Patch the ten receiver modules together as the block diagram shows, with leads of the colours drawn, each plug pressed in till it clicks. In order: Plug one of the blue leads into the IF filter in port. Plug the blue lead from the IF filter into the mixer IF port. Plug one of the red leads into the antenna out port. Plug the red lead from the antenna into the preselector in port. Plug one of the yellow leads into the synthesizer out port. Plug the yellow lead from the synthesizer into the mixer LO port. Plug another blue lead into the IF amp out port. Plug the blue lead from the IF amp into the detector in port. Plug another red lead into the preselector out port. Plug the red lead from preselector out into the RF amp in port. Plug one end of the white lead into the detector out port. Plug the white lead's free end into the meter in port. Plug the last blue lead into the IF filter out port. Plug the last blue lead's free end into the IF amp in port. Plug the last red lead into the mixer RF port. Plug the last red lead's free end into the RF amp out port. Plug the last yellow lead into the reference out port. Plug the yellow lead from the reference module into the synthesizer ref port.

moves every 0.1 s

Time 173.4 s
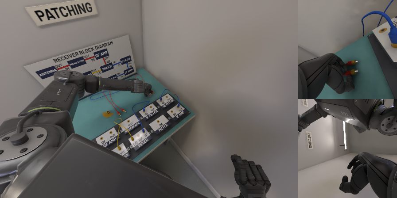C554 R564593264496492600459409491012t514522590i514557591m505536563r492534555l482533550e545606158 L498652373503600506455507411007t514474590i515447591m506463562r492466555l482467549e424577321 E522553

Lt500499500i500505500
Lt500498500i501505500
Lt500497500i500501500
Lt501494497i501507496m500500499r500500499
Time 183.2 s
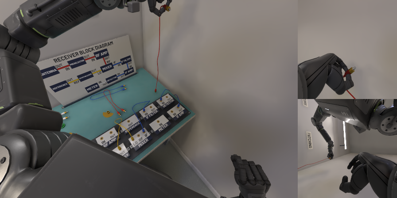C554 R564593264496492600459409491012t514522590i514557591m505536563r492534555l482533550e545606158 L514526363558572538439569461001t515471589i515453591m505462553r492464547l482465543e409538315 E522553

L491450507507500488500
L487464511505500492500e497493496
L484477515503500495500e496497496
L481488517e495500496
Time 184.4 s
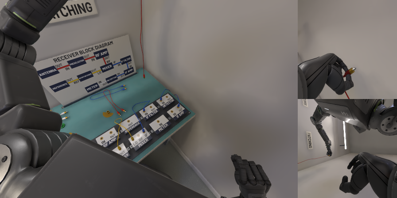C554 R564593264496492600459409491012t514522590i514557591m505536563r492534555l482533550e545606158 L498513379564564542446577465001t514471590i516453591m505462553r492464547l482465543e406539313 E522553

L480500519
L481499518
L484499515
L487498512
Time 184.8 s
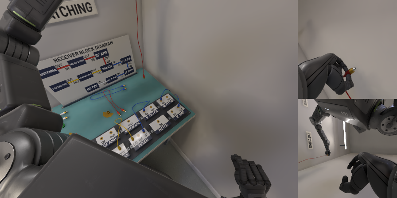C554 R564593264496492600459409491012t514522590i514557591m505536563r492534555l482533550e546606158 L491514386564564542446577465001t514471590i516453591m505462553r492464547l482465543e407541314 E522553

L492499507
L496499503
L499499500
hold
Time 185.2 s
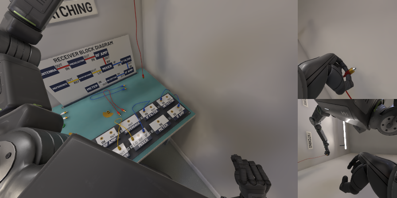C554 R564593264496492600459409491012t514522590i514557591m505536563r492534555l482533550e545606158 L489514388564564542446577465001t514471590i516453591m505462553r492464547l482465543e407542315 E522553

hold
hold
hold
hold
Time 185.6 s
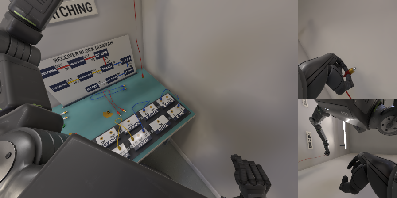C554 R564593264496492600459409491012t514522590i514557591m505536563r492534555l482533550e545606158 L489514388564564542446577465001t514471590i516453591m505462553r492464547l482465543e407542315 E522553

hold
L501499497
hold
hold
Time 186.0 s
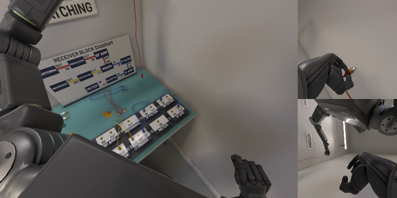C554 R564593264496492600459409491012t514522590i514557591m505536563r492534555l482533550e545606158 L489514388564564542446577465001t514471590i516453591m505462553r492464547l482465543e407542315 E522553

hold
hold
B496500506
B489501516
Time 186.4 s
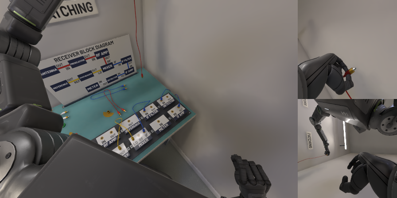C554 R564593264496492600459409491012t514522590i514557591m505536563r492534555l482533550e545606158 L489514388564565542446576465001t514471590i516453591m505462553r492464547l482465543e408542315 E522553

B481501530
B473501542
B465501554
B458501563
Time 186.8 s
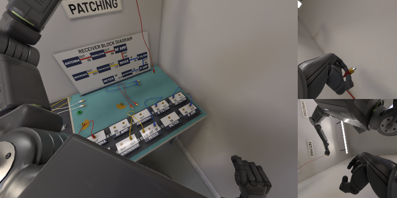C554 R564593263496492600459409491012t514522590i514557591m505536563r492534555l482533550e545605158 L489513387564564542446577465001t514471590i516453591m505462553r492464547l482465543e410541317 E522553

B454501571
B451500576
B448500580
B447500581
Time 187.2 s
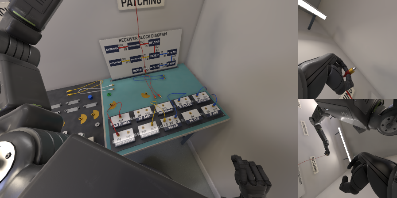C554 R564593264496492600458409491012t514522590i514557591m505536563r492534555l482533550e545606159 L489514388564564542446577465001t514471590i516453591m505462553r492464547l482465543e412542319 E522553

B448500579
L501498498 B451500576
B455501570
B460501563
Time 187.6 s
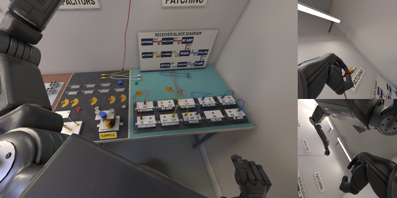C553 R565593264496492600458410491012t514522590i514557591m505536563r492534555l482533550e546606160 L489513388564564542446577465001t514471590i516453591m505462553r492464547l482465543e411542319 E522553

B466501553
B473501542
B481501529
B490500516
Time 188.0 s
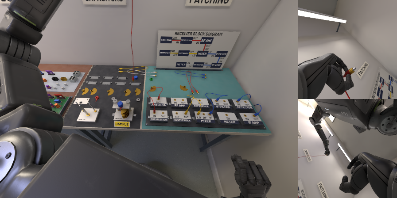C553 R565593264496492600458410491012t514522590i514557591m505536563r492534555l482533550e546606160 L489513388564564542446577466001t514471590i516453591m505462553r492464547l482465543e409542317 E522553

hold
hold
hold
hold
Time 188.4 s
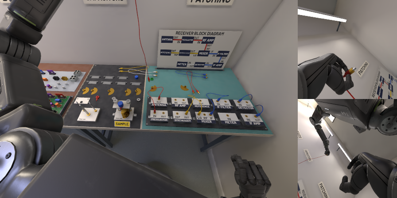C554 R564593264496492600459409491012t514522590i514557591m505536563r492534555l482533550e545606158 L489514388564564542446576465001t514471590i516453591m505462553r492464547l482465543e407541314 E522553

hold
hold
hold
hold
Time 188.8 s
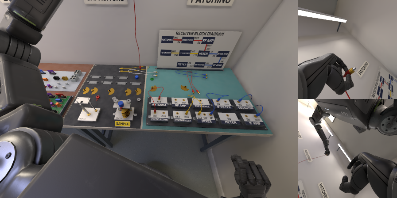C554 R564593264496492600458409491012t514522590i514557591m505536563r492534555l482533550e546606158 L489513388564564542446577465001t514471590i516453591m505462553r492464547l482465543e407542315 E522553

E498500
E481500
Lt503488495 E451500
E418500
